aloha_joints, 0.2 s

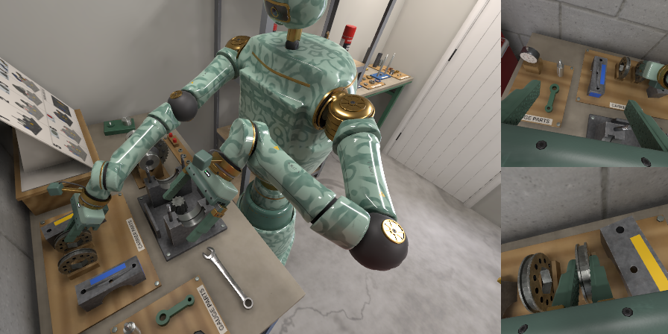R joints 78 -14 -84 14 58 -48 -121, 738 -23 881, 66 1 -75, 0 -100 0, 14. L joints 81 54 -70 135 77 -110 -69, 501 204 1080, 74 0 -67, 1 -100 1, 110. Torso joints 332. Base. Camera 589 498 1501, -48 -55 -68, -81 57 11
[1.422, 0.934, -1.228, 2.353, 1.344, -1.916, -1.211, 1.00, 1.367, -0.251, -1.467, 0.246, 1.012, -0.831, -2.119, 0.13, 0.332, 0.000, 0.000, 0.000]

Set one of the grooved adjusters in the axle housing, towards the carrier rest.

[1.421, 0.933, -1.228, 2.353, 1.343, -1.916, -1.211, 1.00, 1.367, -0.260, -1.464, 0.227, 1.016, -0.824, -2.132, 0.00, 0.332, 0.000, 0.000, 0.000]
